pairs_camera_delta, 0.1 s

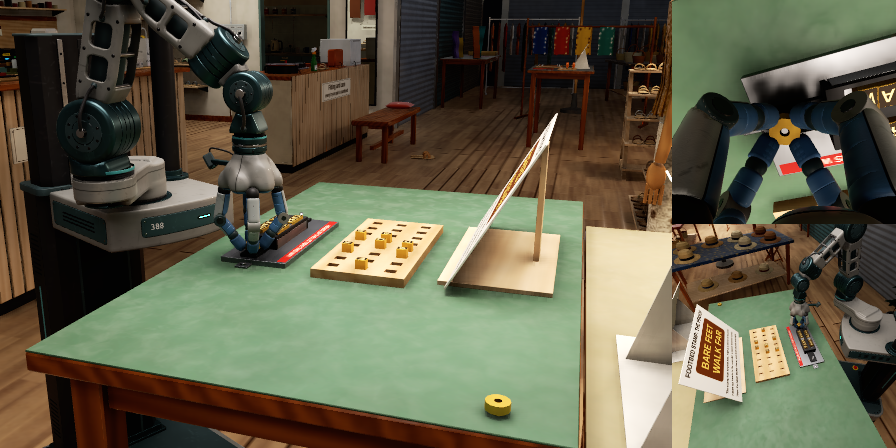R -150 30 1253, -1 97 26, 98 -4 18, 21, tips 0 -19 157, 20 0 157, 0 20 157, -19 0 157. Base. Camera 400, 0 -96 -27

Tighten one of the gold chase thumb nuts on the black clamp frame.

position x=+0 y=+0 z=+0 rotation rx=+0.3 ry=+29.4 rz=+7.8 grip=-15 thumb thumb_x=+0 thumb_y=+9 thumb_z=-4 index index_x=-13 index_y=+0 index_z=-6 middle middle_x=+0 middle_y=-13 middle_z=-7 ring ring_x=+15 ring_y=+0 ring_z=-7 | base forward=+0 left=+0 turn_left=+0.0
